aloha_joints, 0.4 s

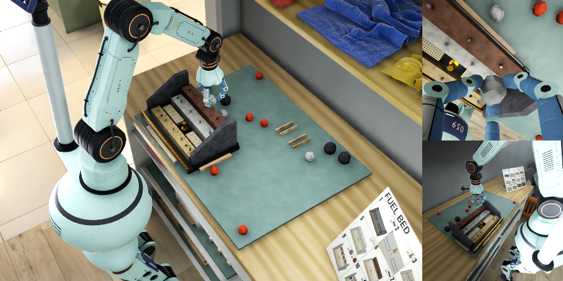R joints -11 16 113 -2 46 91, 424 79 189, 0 -1 -100, 20 -98 1, 30, tips 0 -23 146, 20 11 146, -20 11 146. Torso joints 309. Base. Camera -273 -1142 1436, 34 61 -72, 85 -53 -5
[-0.190, 0.276, 1.972, -0.038, 0.806, 1.588, 0.21, 0.000, -0.023, 0.146, 0.020, 0.011, 0.146, -0.020, 0.011, 0.146, 0.309, 0.000, 0.000, 0.000]

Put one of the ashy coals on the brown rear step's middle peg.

[-0.314, 0.395, 1.913, -0.042, 0.748, 1.658, 0.11, 0.000, -0.015, 0.143, 0.010, 0.006, 0.142, -0.010, 0.005, 0.141, 0.309, 0.000, 0.000, 0.000]
